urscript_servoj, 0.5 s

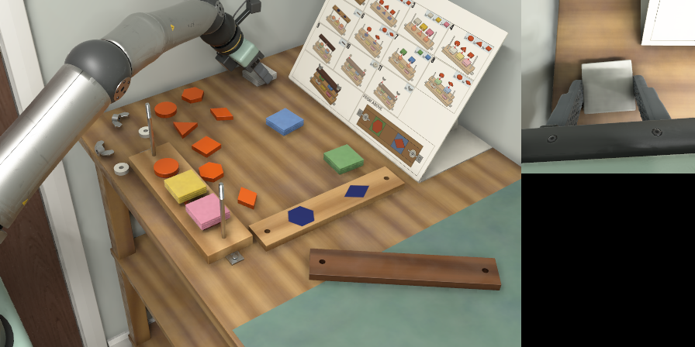R joints -19 62 23 48 -47 44 45, 791 341 840, 58 6 -81, 10 -100 0, 55. Torso joints 397. Camera 90 -766 1662, 41 64 -65, 84 -54 0
servoj([-0.3303, 1.0876, 0.4008, 0.8371, -0.8178, 0.7704, 0.7826])
rq_move(128)
set_torso([0.397])

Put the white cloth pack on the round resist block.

servoj([-0.1421, 0.8421, 0.5076, 1.2325, -0.7780, 0.6045, 0.6062])
rq_move(151)
